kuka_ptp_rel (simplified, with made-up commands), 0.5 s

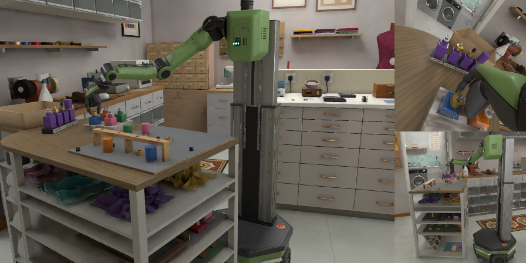R joints 33 42 55 -80 69, 505 -624 973, 0 0 -100, 0 -100 0, 10, tips 6 29 124, 23 63 125, 7 44 70, -10 42 62. Torso joints 825. Base. Camera 1714 593 1260, -86 -46 -24, -47 89 -2

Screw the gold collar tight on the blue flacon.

PTP_REL {A1 0.14, A2 -0.04, A3 -0.28, A4 0.16, A5 -0.08}
GRIP(18.8)
SET_thumb({thumb_x -2.5, thumb_y -18.8, thumb_z 3.2})
SET_index({index_x -4.2, index_y 18.6, index_z 4.2})
